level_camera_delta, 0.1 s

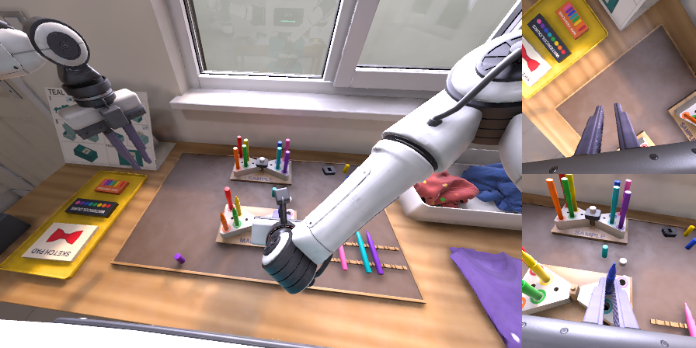R 55 451 257, 6 72 69, 100 1 -10, 13. L -322 319 343, 0 100 0, 58 -1 81, 21. Base. Camera 529, 0 73 68, 100 0 0

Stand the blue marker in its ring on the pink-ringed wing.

R500501500499501500517 L500500500 B500500500
